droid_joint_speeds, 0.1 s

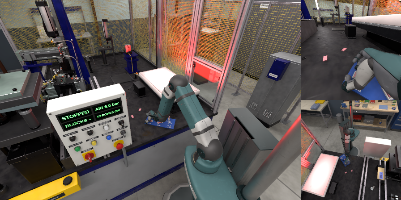R joints 64 44 120 -37 52, 344 -505 17, 61 -17 -78, -23 -97 3, 30, tips 16 18 106, 16 81 107, 6 44 75. Torso joints 646. Base. Camera 357 414 871, -5 -81 -58, -100 7 -1

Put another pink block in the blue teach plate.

[-0.11, 0.04, -0.33, 0.39, -0.54, 0.70, 0.000, 0.000, 0.000, 0.000, 0.000, 0.000, 0.000, 0.000, 0.000, 0.000, 0.000, 0.000, 0.00]
